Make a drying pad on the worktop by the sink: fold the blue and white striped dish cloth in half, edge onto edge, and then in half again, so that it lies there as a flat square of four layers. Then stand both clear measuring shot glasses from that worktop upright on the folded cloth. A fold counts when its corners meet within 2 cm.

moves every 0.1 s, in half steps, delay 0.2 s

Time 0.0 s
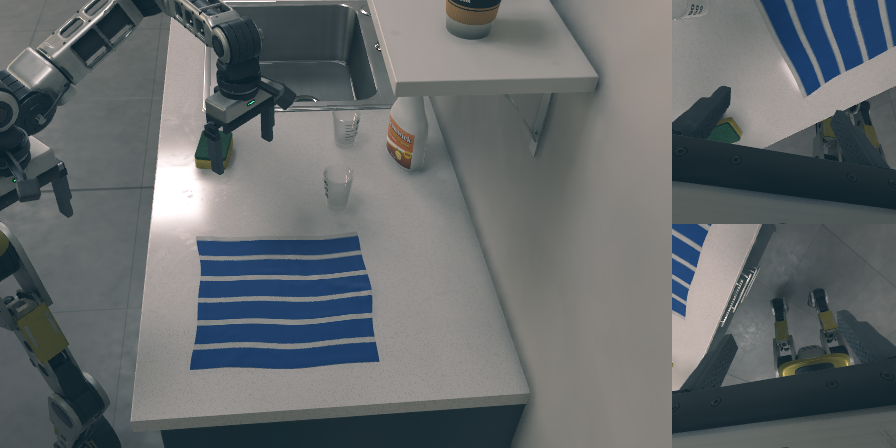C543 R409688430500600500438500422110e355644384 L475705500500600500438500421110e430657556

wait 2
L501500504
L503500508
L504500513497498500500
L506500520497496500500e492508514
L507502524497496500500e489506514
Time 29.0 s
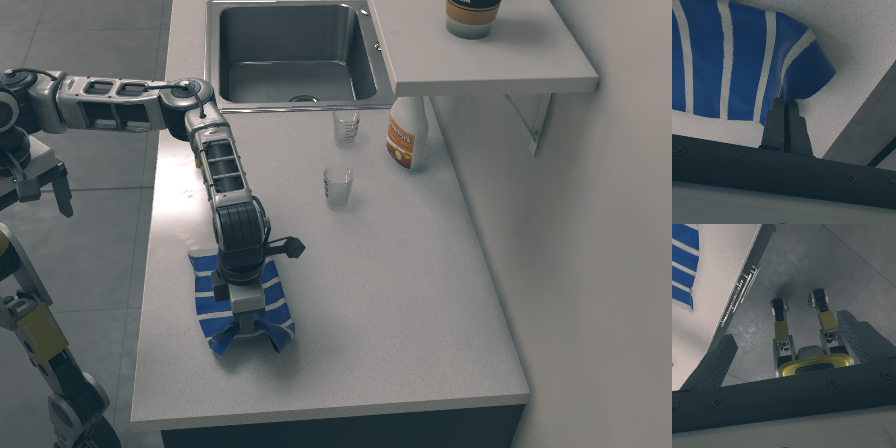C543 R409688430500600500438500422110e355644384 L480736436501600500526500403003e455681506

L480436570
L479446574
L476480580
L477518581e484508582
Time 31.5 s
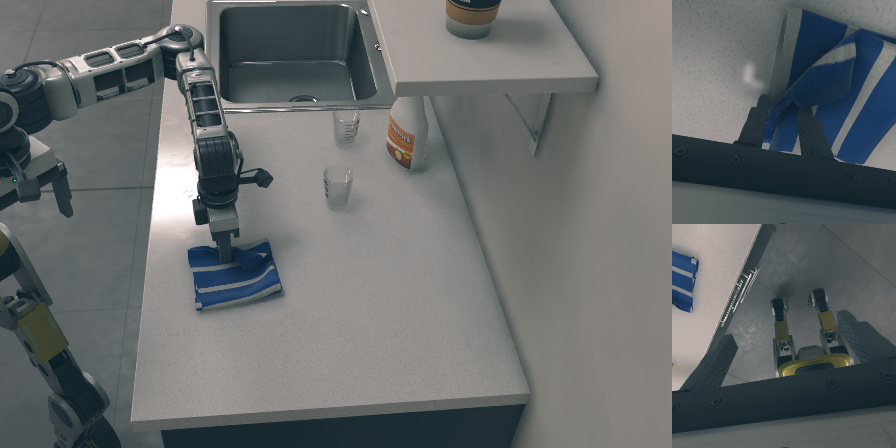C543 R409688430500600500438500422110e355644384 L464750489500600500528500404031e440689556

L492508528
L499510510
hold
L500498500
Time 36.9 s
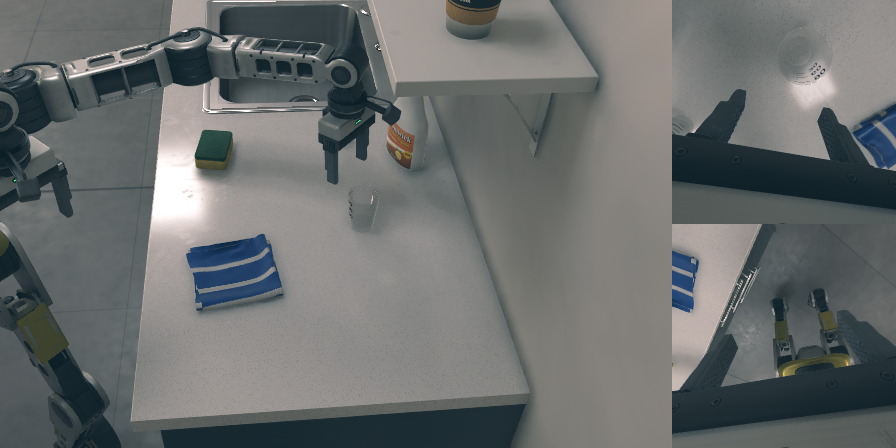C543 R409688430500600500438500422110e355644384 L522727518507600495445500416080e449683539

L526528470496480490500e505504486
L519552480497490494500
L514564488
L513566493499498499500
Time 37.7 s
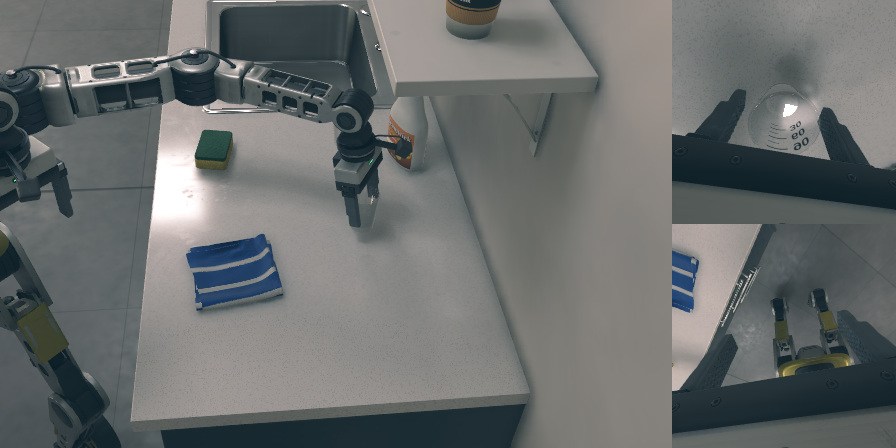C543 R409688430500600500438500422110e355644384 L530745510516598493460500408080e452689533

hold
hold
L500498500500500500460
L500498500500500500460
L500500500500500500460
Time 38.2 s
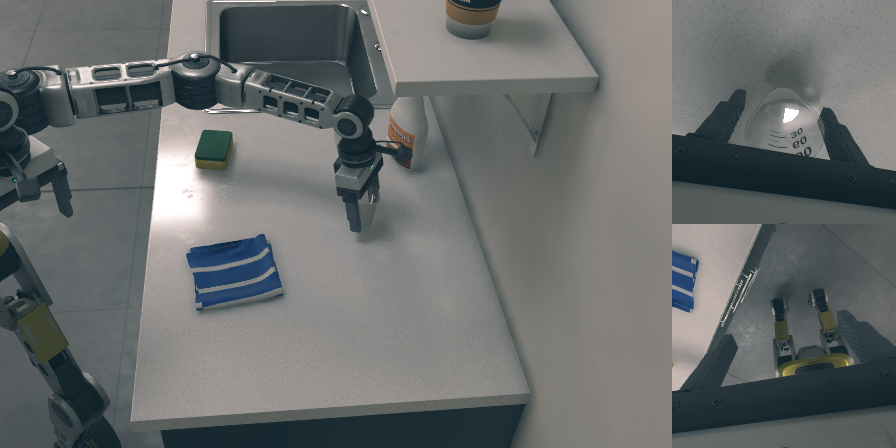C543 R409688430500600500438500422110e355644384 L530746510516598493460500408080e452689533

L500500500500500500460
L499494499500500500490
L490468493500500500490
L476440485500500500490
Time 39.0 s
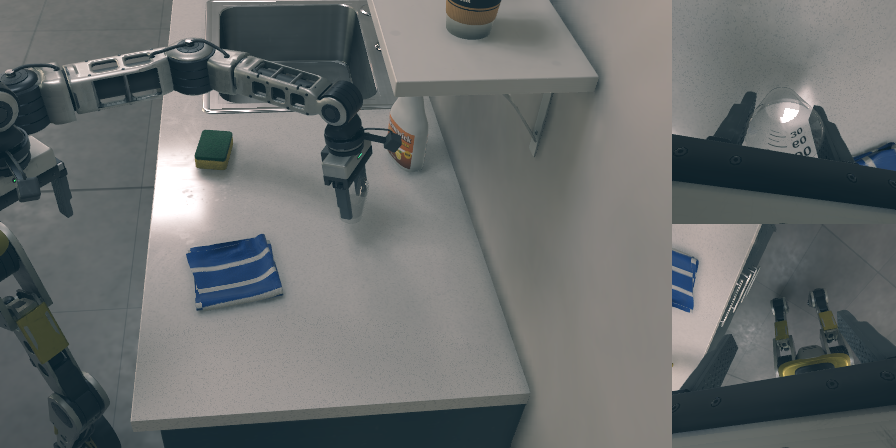C543 R409688430500600500438500422110e355644384 L520735503517598493460500408059e448685542

L406500439
L406498439
L406498439
L406500439
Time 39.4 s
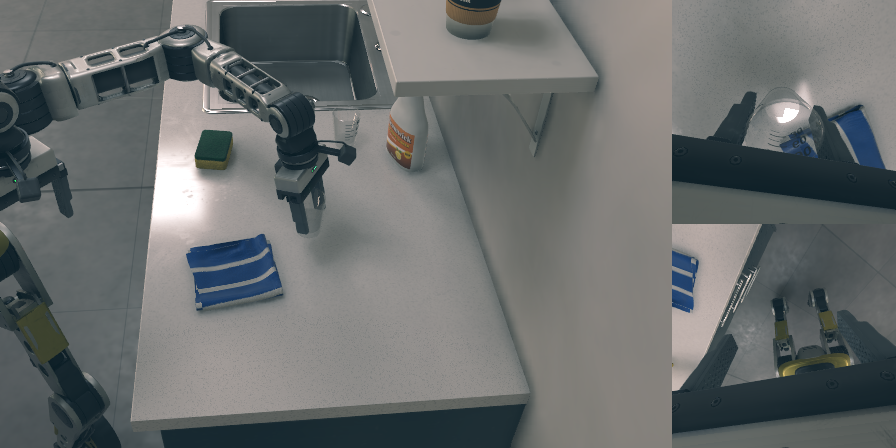C543 R409688430500600500438500422110e355644384 L500734490517598493460500408059e445685549

L406500439
L406500439
L410506441
L417514445e515496470
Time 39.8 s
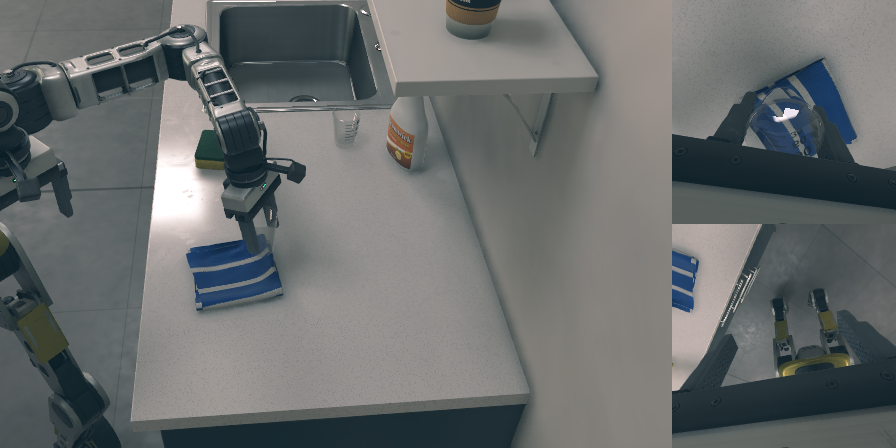C543 R409688430500600500438500422110e355644384 L479734476517598493460500408059e445685548

L444534463e511496477
L473552482e507510487
L491546494e503514494
L499530499e500508503
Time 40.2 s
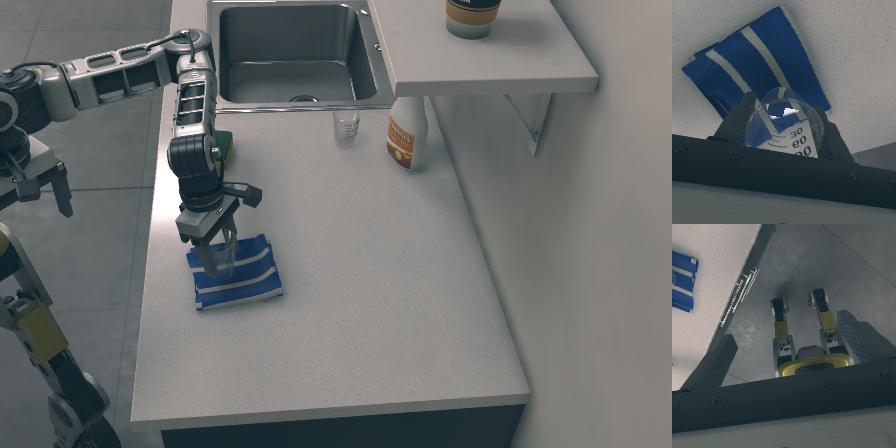C543 R409688430500600500438500422110e355644384 L467741468516598493460500408059e448685543

L500514500
hold
hold
L500500500500500500521
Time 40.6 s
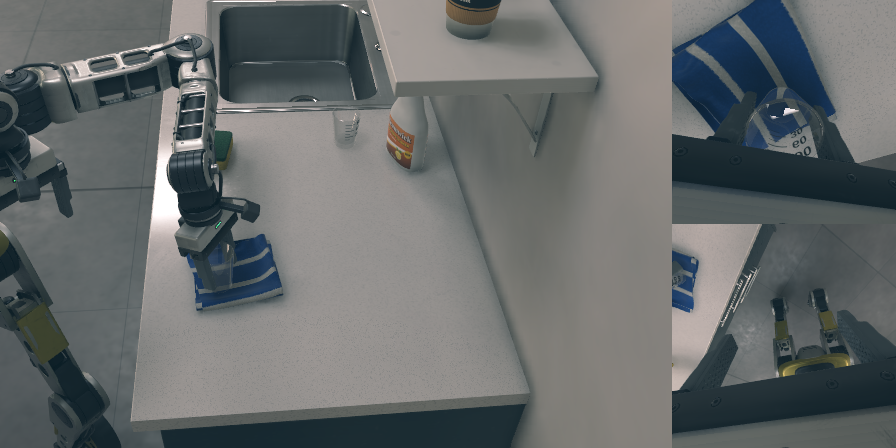C543 R409688430500600500438500422110e355644384 L467745468516598493460500408059e448687543

L500498500
hold
L500492500
L496466501
L494438506500502500500
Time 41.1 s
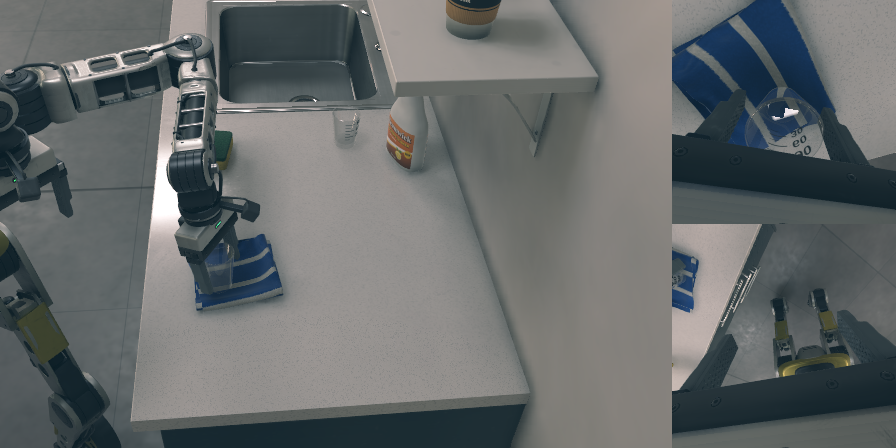C543 R409688430500600500438500422110e355644384 L467745468516598493460500408080e448686543

L498428520501510501500
L509434537504520504500
L525456563509538506500
L538476584511552505500
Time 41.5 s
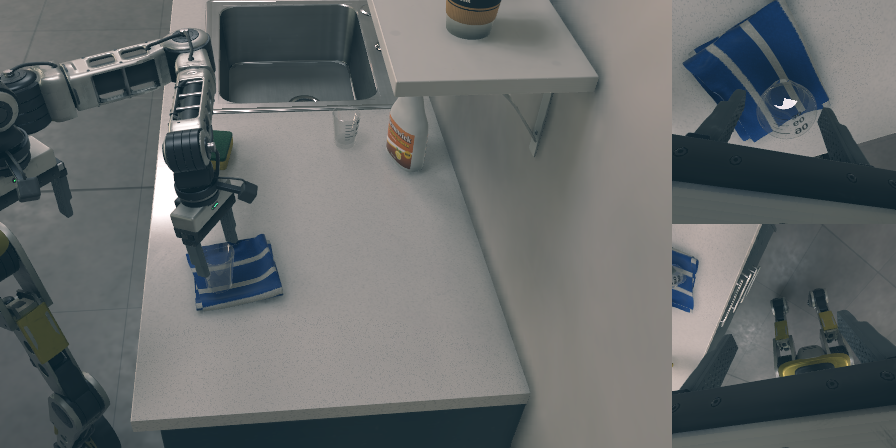C543 R409688430500600500438500422110e355644384 L466732471515599493455500411080e446684547

L546484594511558508500
L546484597511560508500
L546484597513560507500
L546486597513560507500
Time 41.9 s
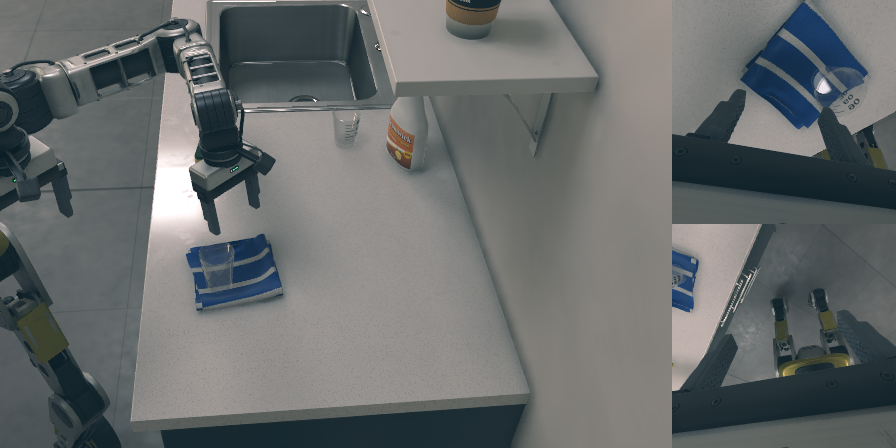C543 R409688430500600500438500422110e355644384 L474726489507600496425503434080e439685557

L547488595513562507500
L548492597513562507500
L548494597513562504500
L550496598513560501500
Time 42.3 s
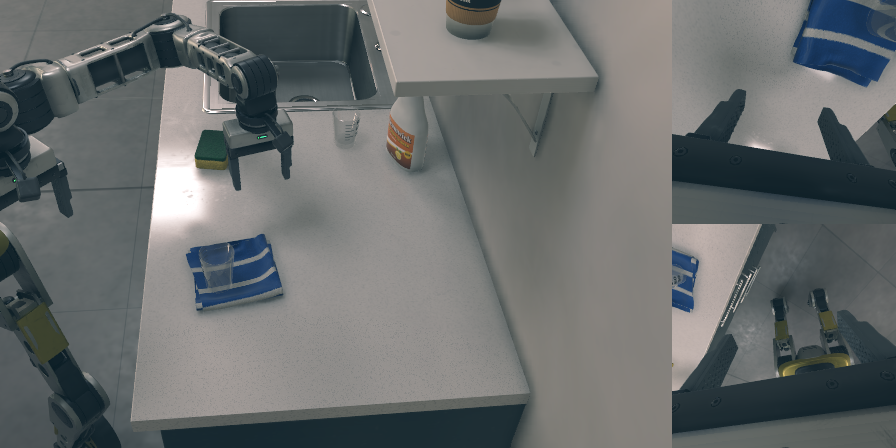C543 R409688430500600500438500422110e355644384 L484723511501600502403502474080e436686561

L551500600514560497500
L553504598514562491500
L554506597513562490500
L554508597514562491500
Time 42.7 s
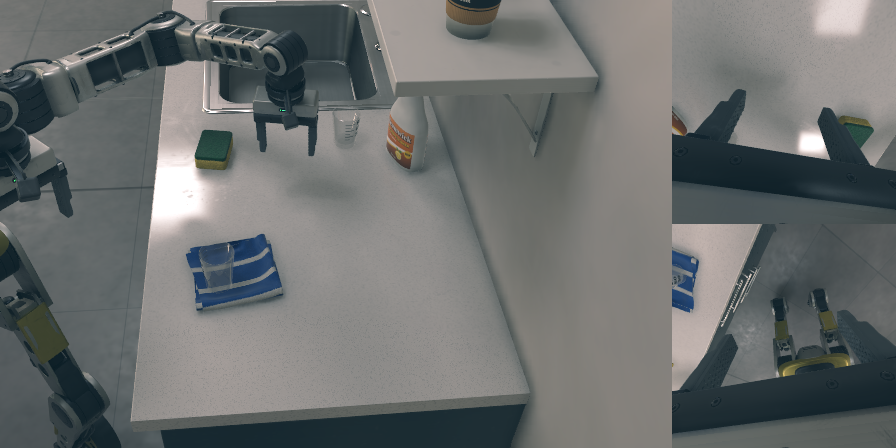C543 R409688430500600500438500422110e355644384 L495723532504599510402502519080e433687564

L554510597514560491500
L554510594513560490500
L554512594513562490500
L553512590514560491500
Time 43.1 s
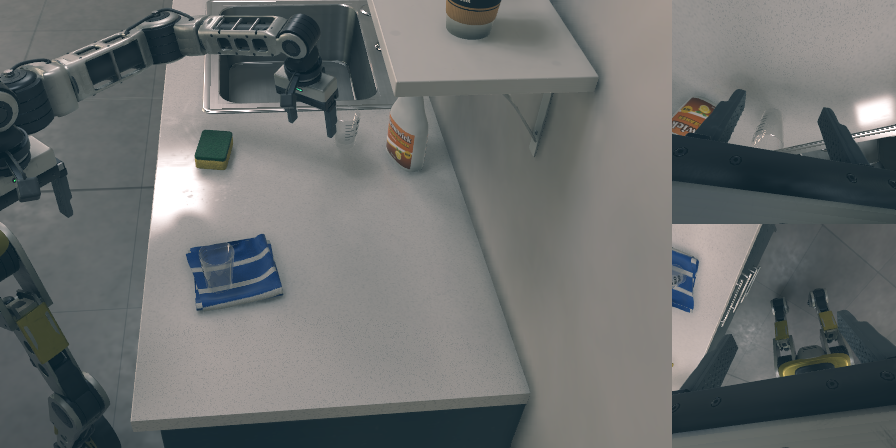C543 R409688430500600500438500422110e355644384 L506725554515598515421503561080e430688566

L545508574510548493500
L535506553508536494500
L520504528506520494500
L509500508503508497500
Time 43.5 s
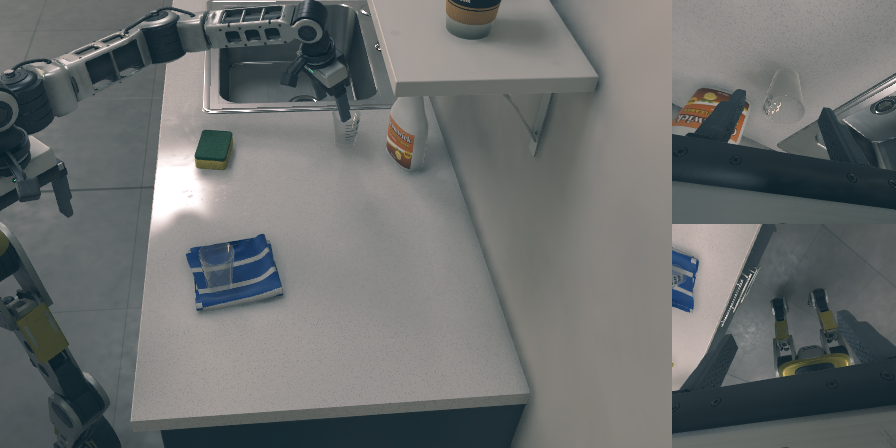C543 R409688430500600500438500422110e355644384 L515727572525596513450501587080e431688566

hold
hold
hold
hold
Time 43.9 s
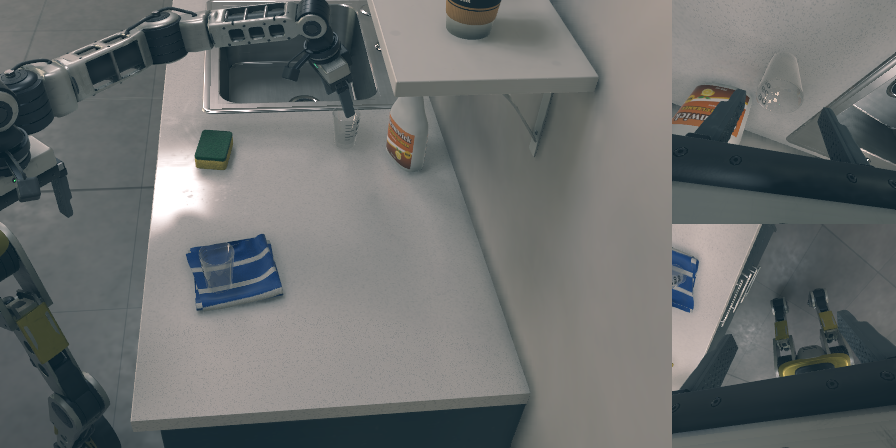C543 R409688430500600500438500422110e355644384 L517727574528595514456500590080e431688566

L508530500
L516558501
L520568505
L520566508
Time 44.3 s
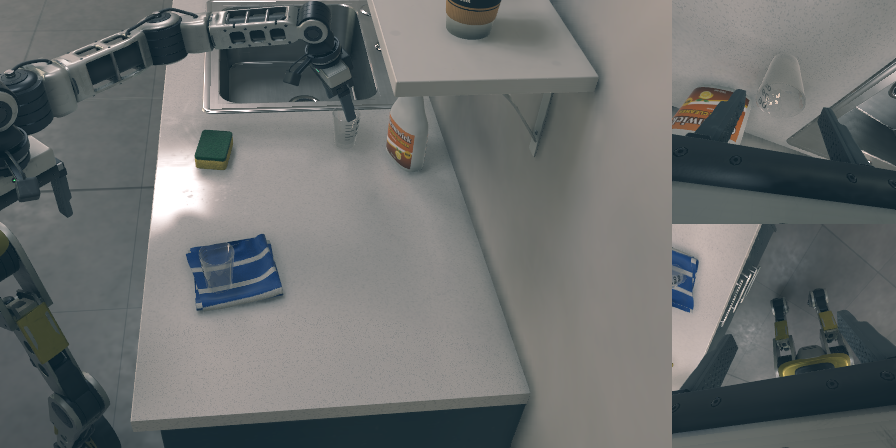C543 R409688430500600500438500422110e355644384 L519733574528595514455500590080e432689565

L516554507
L511538505
L506520503
hold
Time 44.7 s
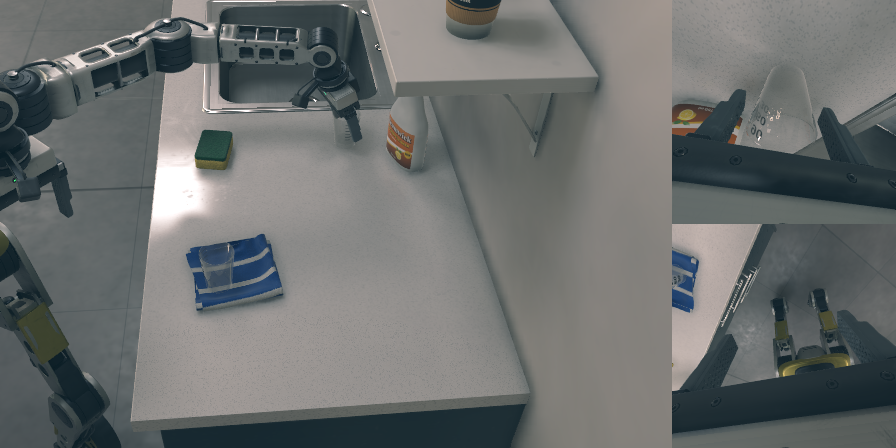C543 R409688430500600500438500422110e355644384 L522745576528595514456500590080e435690561

L500500500
hold
L500500500500500500460
L500500500500500500460
L500500500500500500460
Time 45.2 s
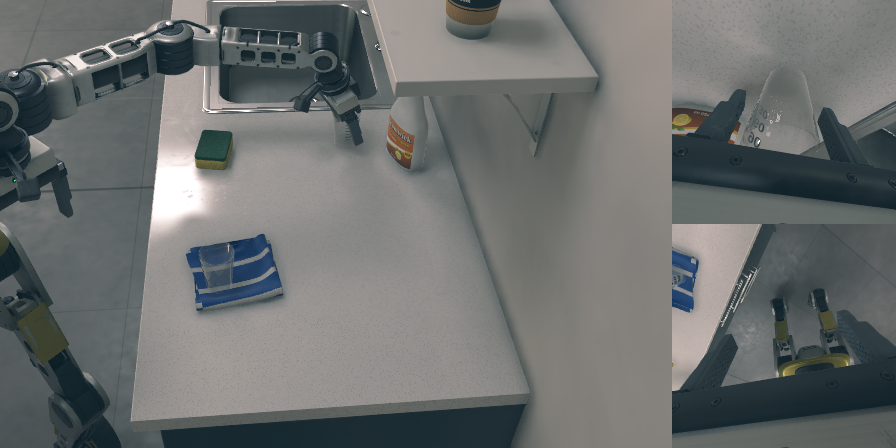C543 R409688430500600500438500422110e355644384 L523746576528595514456500590073e436690561

L500500500500500500490
L499494499500500500490
L494466489500500500490
L485440472
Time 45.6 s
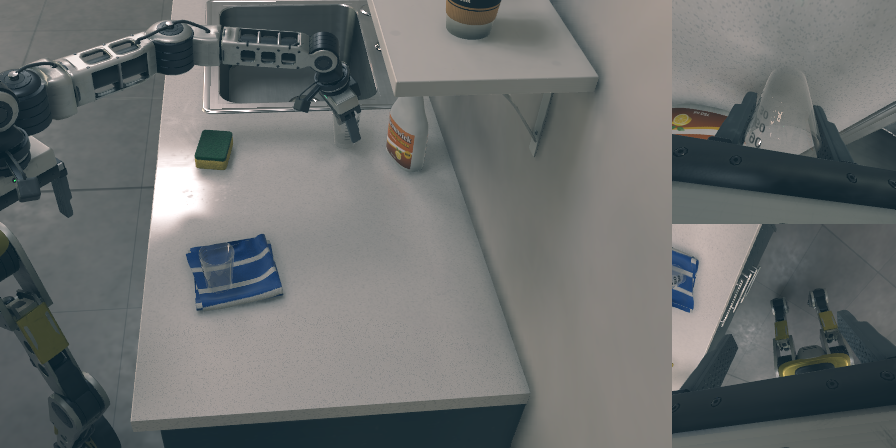C543 R409688430500600500438500422110e355644384 L523746576528595514456500590058e436690561

L471444444
L459464422
L453484407
L449496400
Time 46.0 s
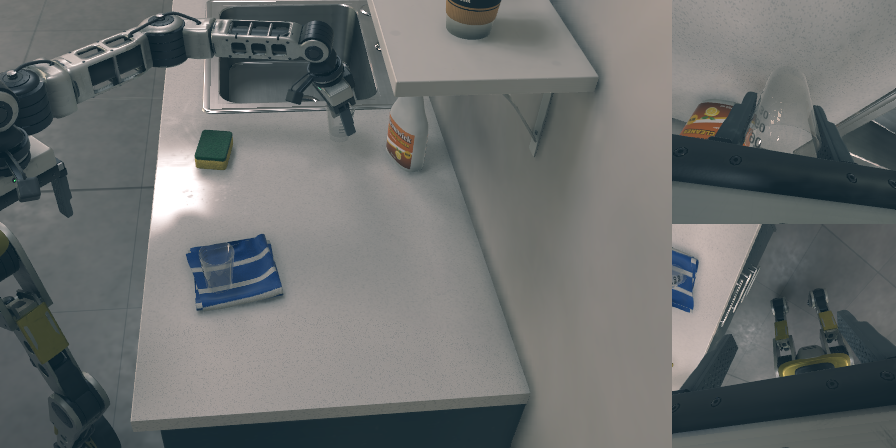C543 R409688430500600500438500422110e355644384 L517735564528595514456500590058e430689566

L447500399
L449500400
L449500400
L449502398
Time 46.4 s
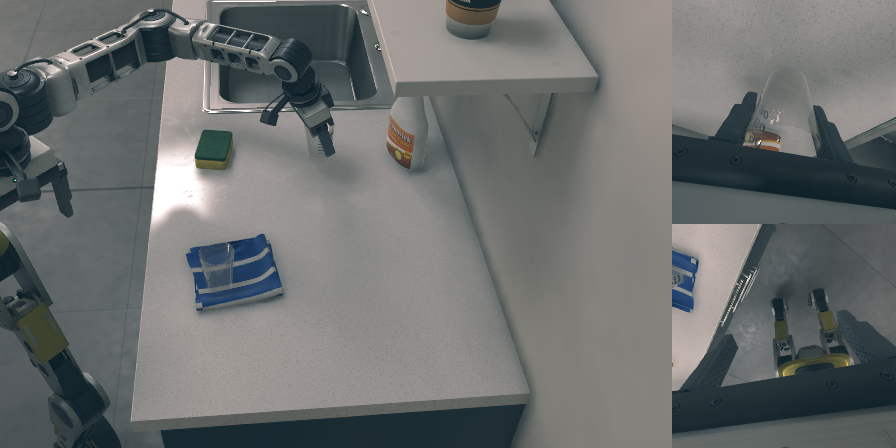C543 R409688430500600500438500422110e355644384 L506734543528595514456500590058e427689569

L449502398
L449500398
L449500398
L449500400
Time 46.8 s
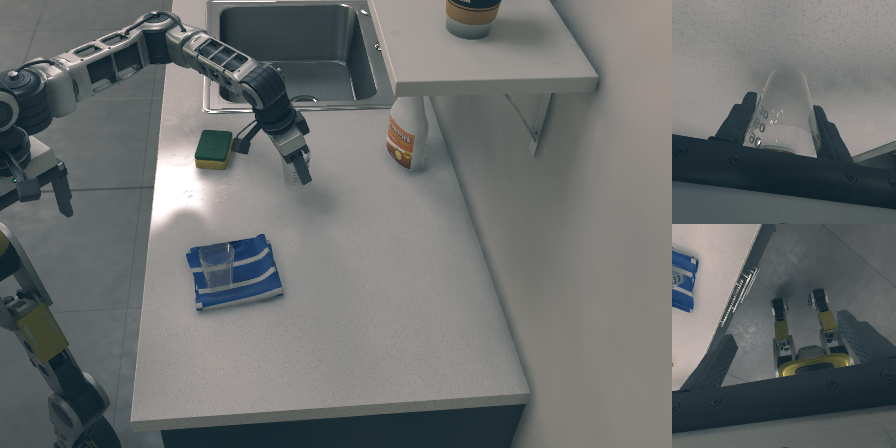C543 R409688430500600500438500422110e355644384 L495734521528595514455500590058e431689566

Re500500500 L449498400e537494458
L450500402
L452502403
L455514412
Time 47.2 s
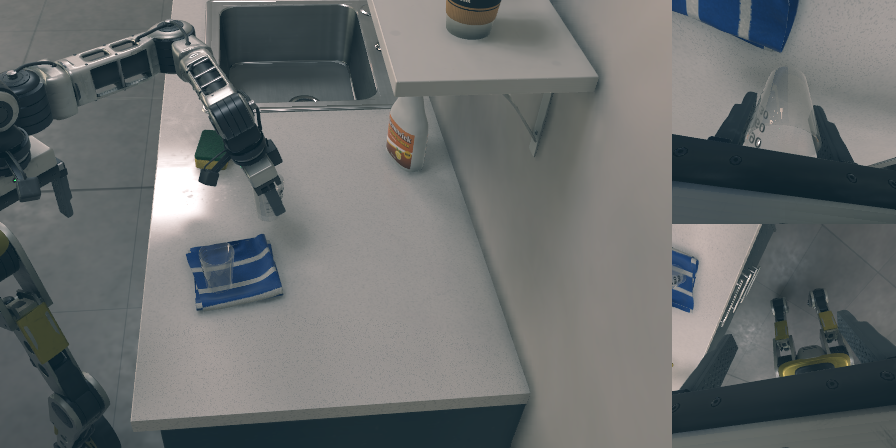C543 R409688430500600500438500422110e355644384 L484734499528595514456500590058e439688557

L469534440
L484552471
L493548490
L499530499
